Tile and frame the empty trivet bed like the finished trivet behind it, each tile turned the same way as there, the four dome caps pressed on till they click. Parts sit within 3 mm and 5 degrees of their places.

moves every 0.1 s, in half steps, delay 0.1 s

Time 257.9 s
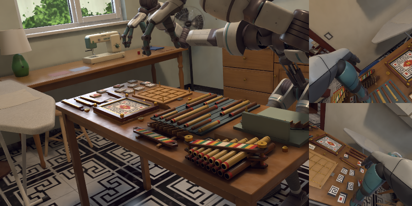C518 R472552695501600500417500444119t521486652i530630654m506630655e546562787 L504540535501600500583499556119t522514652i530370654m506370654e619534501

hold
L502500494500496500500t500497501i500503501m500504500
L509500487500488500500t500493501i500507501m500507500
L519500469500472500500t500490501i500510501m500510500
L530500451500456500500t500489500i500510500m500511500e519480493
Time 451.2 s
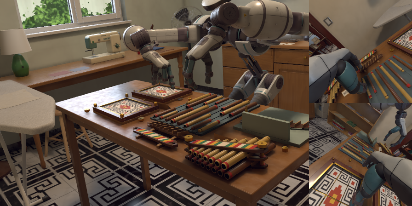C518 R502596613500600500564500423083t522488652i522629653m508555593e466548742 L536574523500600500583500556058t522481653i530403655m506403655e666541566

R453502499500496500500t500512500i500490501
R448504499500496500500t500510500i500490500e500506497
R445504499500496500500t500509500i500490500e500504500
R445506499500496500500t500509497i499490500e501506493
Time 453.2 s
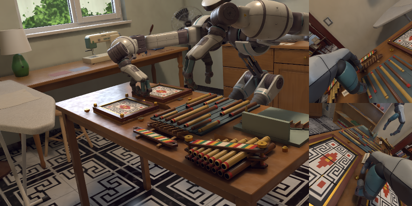C518 R474610612500600500570500428012t524535633i526579635m508554592e467559739 L536574523500600500583500556058t522481653i530403655m506403655e666541566

R510518498i500502501m500500501
R507526498i500501500
R503532500
R501526501
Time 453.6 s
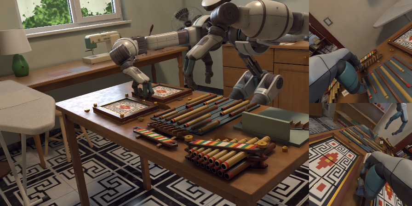C518 R477613612500600500570500428010t525537633i526579635m508554593e467561739 L536574523500600500583500556058t522481653i530403655m506403655e666541566

R500516500e500502503
R500508500
hold
hold
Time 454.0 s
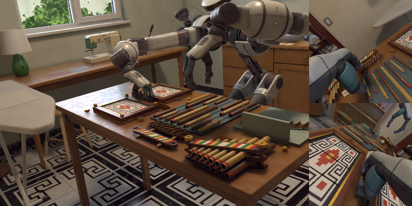C518 R477618612500600500570500428010t525537633i526579635m508554593e467562739 L536574523500600500583500556058t522481653i530403655m506403655e666541566

hold
R500498500t499503500i500497500
R500496500t499504500i500495500
Rt500504500
Rt500503500i500495500
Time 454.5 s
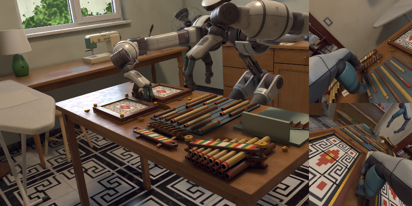C518 R477617612500600500570500428005t524539633i526576635m508554593e467562739 L536574523500600500583500556058t522481653i530403655m506403655e666541566

Rt500502500i500495500
Rt500498500i500499500
Rt500500499i500499498m500500498
Rt501502498i501498498m500499496
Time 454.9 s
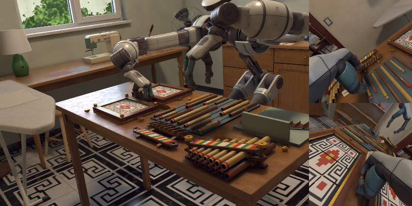C518 R477617612500600500570500428004t524539633i527573636m508554593e467562739 L536574523500600500583500556058t522481653i530403655m506403655e666541566

Rt501504499i501497499
Rm500500496
R500498500m500500496
R499486501t500503499i500497499m500500496
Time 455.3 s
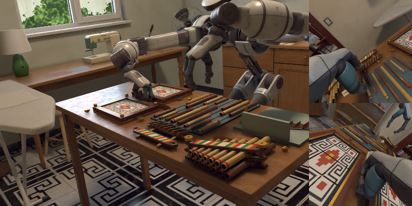C518 R477617612500600500570500428002t524541633i527573635m509554587e467562739 L536574523500600500583500556058t522481653i530403655m506403655e666541566

R498472506500502500500m500500496
R489452525500510500500t500504499m500500496
R479442551500520500500e486462565
R465450581500532500500i501496499m500501498e482462605
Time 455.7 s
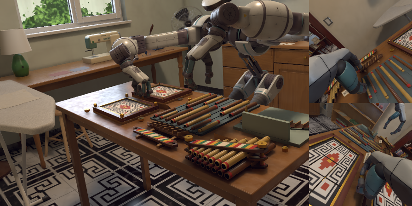C518 R475610615500600500566500425001t524541633i527573635m509554583e466560742 L536574523500600500583500556058t522481653i530403655m506403655e666541566

R458470602500540500500e485470628
R457488603499542499500e492482629
R460496590499536499500e498486611
R474502563501524499500
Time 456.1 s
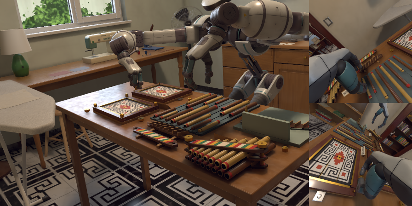C518 R466604636500600500542500409001t524541633i527572636m509555581e462553767 L536573523500600500583500556058t522481653i530403655m506403655e666541566

R485502535501514499500
R492498515500506500500
R496500507500504500500
hold
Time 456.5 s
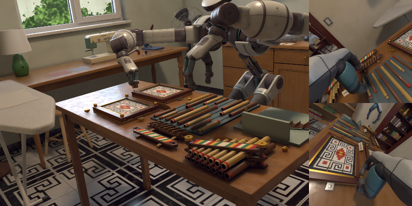C518 R463604643500600500533500406001t524541633i527572636m509555581e463552778 L536574523500600500583500556058t522481653i530403655m506403655e666541566

hold
hold
hold
R500504500
R500508500
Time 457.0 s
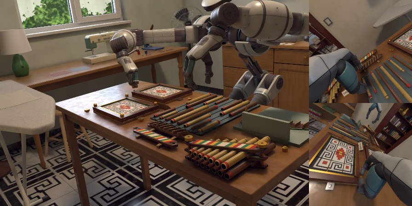C518 R463604643500600500533500405001t524541633i527572636m509555581e463552778 L536574523500600500583500556058t522481653i530403655m506403655e666541566

R500510500
R500510500
R500508500
R500506500
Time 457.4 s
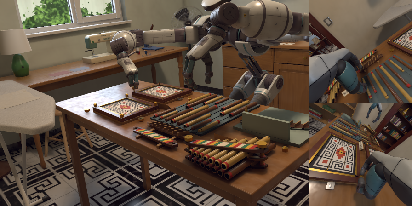C518 R463606643500600500533500405001t524541633i527572636m509555581e463553778 L536574523500600500583500556058t522481653i530403655m506403655e666541566

R500504500
R500504500t502503499m500501499
R500506500
R500508500
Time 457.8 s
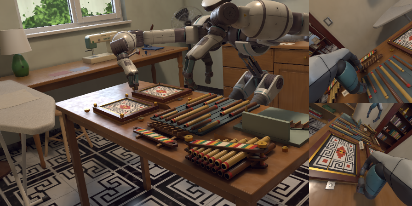C518 R463607643500600500533500405002t524541633i527572636m509555581e463554778 L536574523500600500583500556058t522481653i530403655m506403655e666541566

R500508500
R500508500
hold
hold
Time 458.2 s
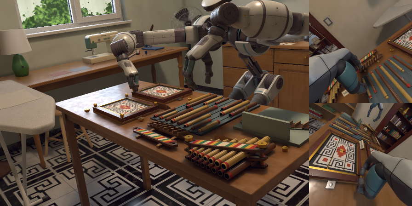C518 R463609643500600500533500405002t525541633i527572636m508556580e463554778 L536574523500600500583500556058t522481653i530403655m506403655e666541566

hold
R500502500t501505498i500495497m500500501
R500504500t501511496i501490495m500499502
R500506500t502517492i503485491m500499501
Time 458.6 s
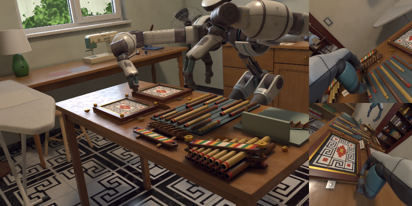C518 R463609643500600500533500405002t525541633i527572636m508556581e463555778 L536574523500600500583500556058t522481653i530403655m506403655e666541566

R500506500t502518491i503484490m500500499
R500510500i503483490m500501498
R501514499i500483490m500501498
R501516499t504517492e500498497
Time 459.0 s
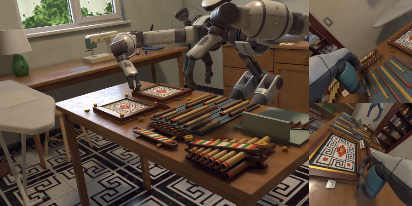C518 R463609643500600500533500405000t523543632i532571635m508556580e463555779 L536573523500600500583500556058t522481653i530403655m506403655e666541566

R499520499m500500499
R497522500
R497526500
hold
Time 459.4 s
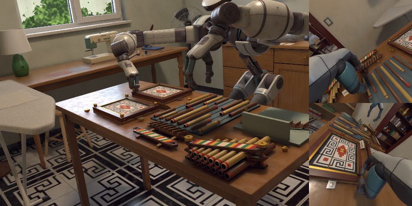C518 R463610643500600499533499405002t523541632i528571635m509556579e463554779 L536573523500600500583500556058t522481653i530403655m506403655e666541566

hold
hold
R497528500
R497530500
R497532500
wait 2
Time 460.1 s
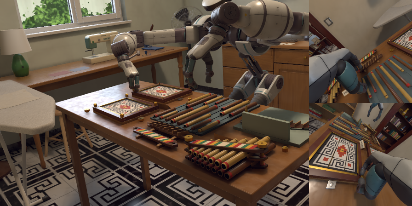C518 R463610643500600499533499405002t523541632i528571635m509556579e463555779 L536573523500600500583500556058t522481653i530403655m506403655e666541566

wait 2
R497518500t502510497i501491496
R497506500t500501500i500499500
R496498499t500499500i500501500
R497494500
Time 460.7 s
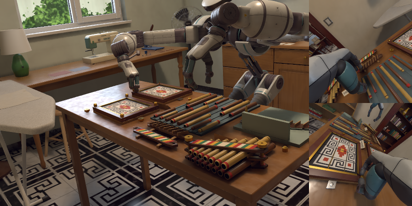C518 R463610643500600500533500406003t523540632i528572635m509556579e463555779 L536574523500600500583500556058t522481653i530403655m506403655e666541566

R499494499t500499500i500501500
R500496500t500498500i500501500
R500498500t500496500i500504500
Ri499505500m500499503
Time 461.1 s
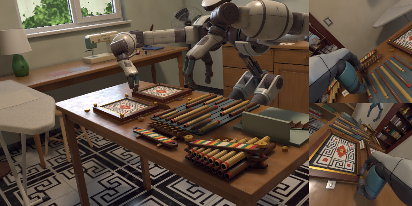C518 R463609643500600500533500405005t523539632i528573635m509556579e463554779 L536573523500600500583500556058t522481653i530403655m506403655e666541566

Ri499506500m500499507
Rt501500501i499504500m500498509
R500498500t501501501i499502500m500499509
R501490499m500500506
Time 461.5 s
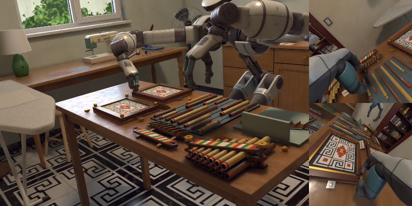C518 R463609643500600500533500405010t524536633i527579635m509554587e463554779 L536574523500600500583500556058t522481653i530403655m506403655e666541566

R510480495500504500500m500501504
R532476482500514500500e501472496
R558478468500524500500e501462487
R581484454499534501500m500500501e501454474
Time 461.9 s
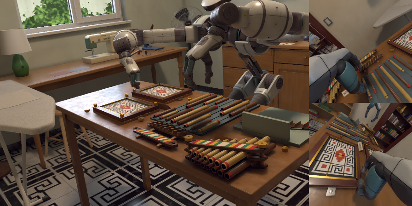C518 R467605641500600500526500403010t524537633i526580635m509554592e463551778 L535573523500600500583500556058t522481653i530403655m506403655e666541566

R595492447500540500500e502454462
R600494444499544501500e504452445
R603500444499544501500e504460432
R603500444497544500500e508464419
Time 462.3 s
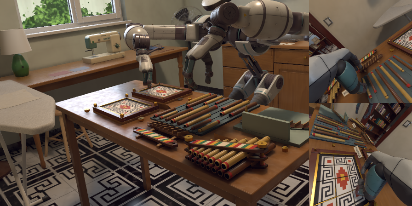C518 R487603630500600501497501400010t524537633i526580635m509554593e463542770 L536574523500600500583500556058t522481653i530403655m506403655e666541566

R601500443499544499500e511470406
R601500443499544499500e516476394
R603500444500544500500e523478384
R603502444499544501500e533480372
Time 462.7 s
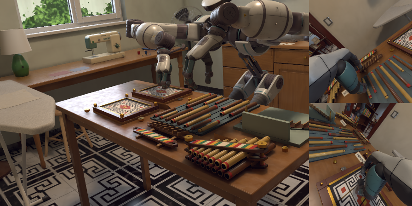C518 R509603619501600500465500406010t524537633i526580635m509554593e466535750 L536574523500600500583500556058t522481653i530403655m506403655e666541566

R600508444499542501500e540486370
R586516451500538500500e541498381
R570526463500530500500e538504403 Le499504499
R543530479500518500500e526512437
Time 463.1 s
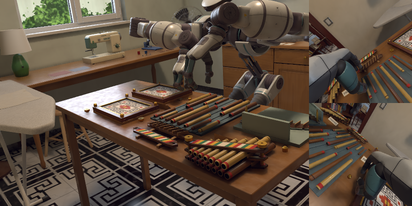C518 R530607608500600500438501422010t524537633i526580635m509554593e476533720 L536574523500600500583499556058t522481653i530403655m506403655e666542566

R518520489500508500500e515506468
R506518500500504500500
hold
hold
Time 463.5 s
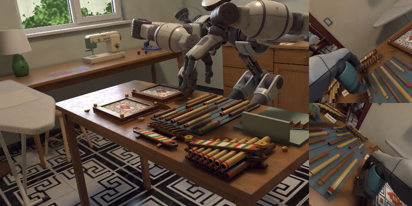C518 R533610607500600500434500425010t524537633i526580635m509554593e478534716 L536574523500600500583500556058t522481653i530403655m506403655e666541566

hold
R498502493
R498506485
R496514483
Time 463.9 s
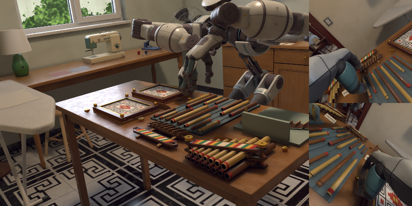C518 R533610605500600500434500425010t524537633i526580635m509554593e478534715 L536573523500600500583500556058t522481653i530403655m506403655e666541566

R498520487
R498526493
R500530497
R501526499e499508499
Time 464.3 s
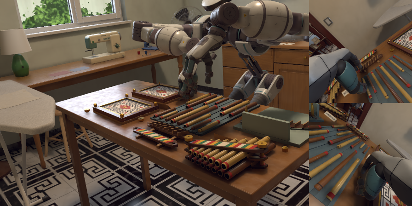C518 R532615603500600500434500425010t524537633i526580635m509554593e479537713 L536574523500600500583500556058t522481653i530403655m506403655e666541566

R503516500e500506497
R500506500e500500500
Re499504501
R500500500
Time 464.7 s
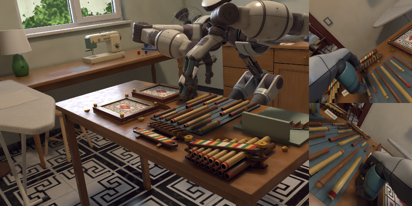C518 R532618603500600500434500425010t524537633i526579635m509554593e479539712 L536574523500600500583500556058t522481653i530403655m506403655e666542566

hold
hold
hold
R499498501t500503500i500497500
R499496501t500504500i500495500
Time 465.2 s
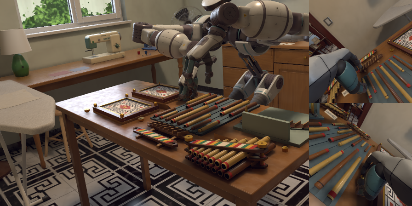C518 R533618603500600500434500425009t524537633i526579635m509554593e479539712 L536574523500600500583500556058t522481653i530403655m506403655e666541566

Rt500504500
Rt500503500i501495500
Rt500502500i501495500
Rt500498500i500499500
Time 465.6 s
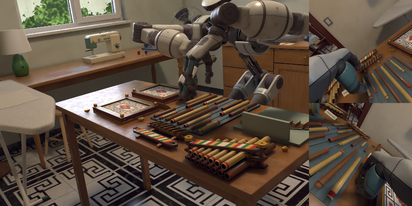C518 R532617603500600500434500425003t524541633i527574636m509554593e479539713 L536574523500600500583500556058t522481653i530403655m506403655e666541566

Rt500501499i500499499m500500498
Rm500499496
Rt500504499i500497499
Rm500500496
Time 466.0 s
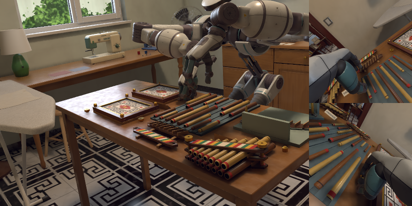C518 R532617603500600500434500425003t524540633i527573635m509554590e479539713 L536574523500600500583500556058t522481653i530403655m506403655e666541566

R499498501m500500496
R499488501t501503499i501497499m500500496
R497476503500498500500m500500496
R493458517500494500500t501504499i501496499m500500496e490470529
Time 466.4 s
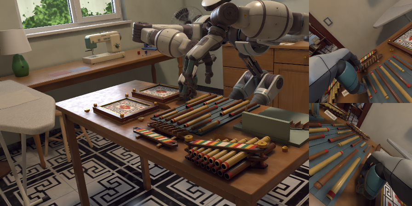C518 R532616604500600500435500424002t524541633i527573635m509554585e478539713 L536574523500600500583500556058t522481653i530403655m506403655e666541566

R484444536500488500500m500501497e481460555
R467448564500480500500e467472588
R456464589501472499500e458486620
R450482602501468499500e456498640
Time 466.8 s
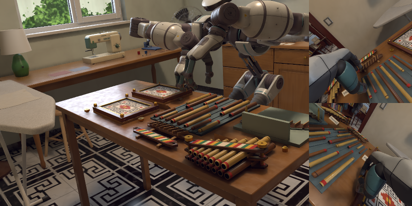C518 R527606613499600500444500417002t524541633i527573636m509555582e474532724 L536574523500600500583500556058t522481653i530403655m506403655e666542566

R448492604501466499500e462504648
R450502605501466499500e471514651
R450500605501466499500e481512654
R448502607501466499500e492512653
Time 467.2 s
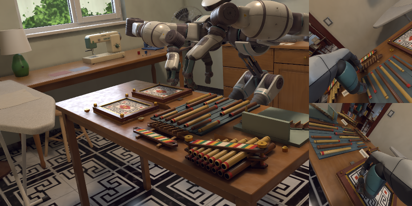C518 R515604638500600500469500405002t524541633i527573636m509555582e465534762 L536574523500600500583500556058t522481653i530403655m506403655e666542566

R448502607501466499500e502516651
R450500605501466499500e512516647
R451502604501468499500e520520638
R453502592501470499500e524520618
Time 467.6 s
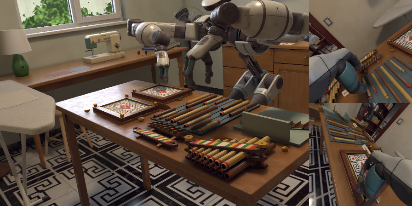C518 R505604657500600499490499401001t524542633i527572636m509555582e465536786 L536574523500600500583500556058t522481653i530403655m506403655e666541566

R461502577503474500500e523520595
R473502551503482500500e517508563
R485504529501490499500
R491502513
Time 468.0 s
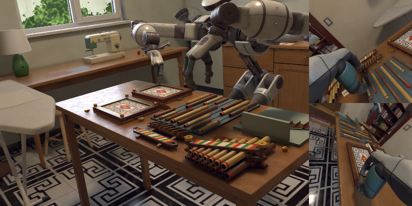C518 R498604671499600499506499400001t524542633i527572636m509555582e469540807 L536573523500600500583500556058t522481653i530403655m506403655e666541566

R496500507
R499500504503500500500
hold
hold
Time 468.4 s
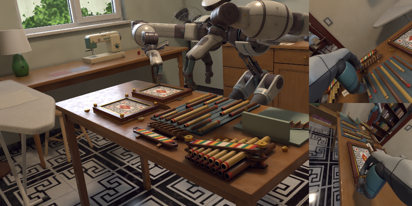C518 R497604672500600500507500400001t524542633i527572636m509555582e470540810 L536574523500600500583500556058t522481653i530403655m506403655e666541566

hold
R499502499
R499506499
R501510499
R501510499
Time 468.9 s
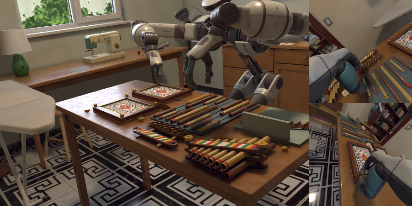C518 R497605672500600500507500400001t524542633i527572636m509555582e470540809 L536574523500600500583500556058t522481653i530403655m506403655e666541566

R500508500
R500506500
R500504500
R500504500
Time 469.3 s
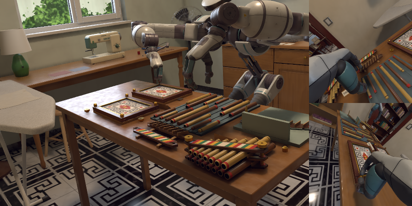C518 R497607672500600500507500400001t524542633i527572636m509555582e470541809 L536574523500600500583500556058t522481653i530403655m506403655e666541566

R500504500
R500506500
R500508500
R500508500
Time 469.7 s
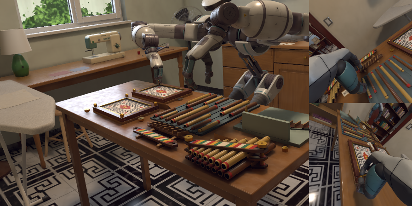C518 R497608672500600500507500400001t524542633i527572636m509555582e470542809 L536574523500600500583500556058t522481653i530403655m506403655e666541566

R500506500
hold
hold
R499504499t501507497i501493495
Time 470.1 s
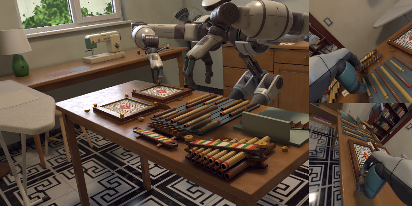C518 R497609672500600500507500400001t525542633i527572636m509555582e470542809 L536574523500600500583500556058t522481653i530403655m506403655e666541566

Rt502513494i502487492
R500506500t503517492i503484490m500501499
R500508500m500501498
R500510500t502518491i503483490
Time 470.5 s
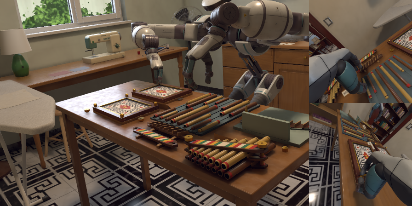C518 R497609672500600500507500400001t525542633i527572635m509555581e469542809 L536574523500600500583500556058t522481653i530403655m506403655e666541566

R500516500m500500498
R500520500t502518492i501483490
R500524497
R500526497t503517493i496486492
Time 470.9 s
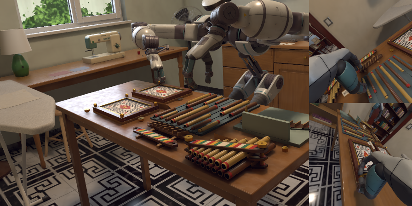C518 R498610673500600500507500400000t522543632i533570635m509556579e469543809 L536573523500600500583500556058t522481653i530403655m506403655e666541566

R494530498
R494530498501500499500
hold
hold
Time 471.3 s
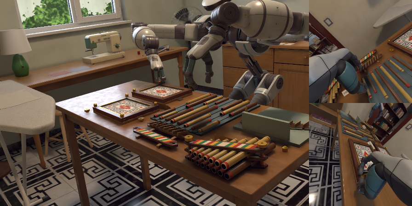C518 R498611673500600499507499400000t522542631i535568633m509555579e469544810 L536573523500600500583500556058t522481653i530403655m506403655e666541566

R496522496
hold
hold
R496508496t502509497i496491496
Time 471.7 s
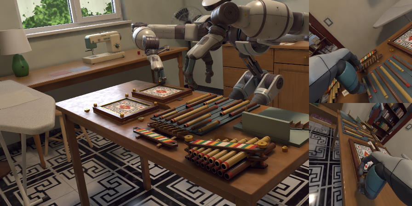C518 R498611673500600499507499400000t522543631i535568633m509555579e470544810 L536573523500600500583500556058t522481653i530403655m506403655e666541566

R496496496t501500500i500499500e499488492
R494490495t501499500i501500500
R494488495t500499500i501501499
R497490497t500500499i501502499
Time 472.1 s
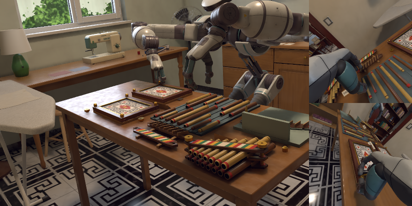C518 R498610672500600500507500400001t523540633i535568634m509555579e470543809 L536574523500600500583500556058t522481653i530403655m506403655e666542566

R500494500t499500499i500503499m500500501
Rt501495501i498509501m500499506
Ri495509502m500500507
Rt502497501i494507502m500500507
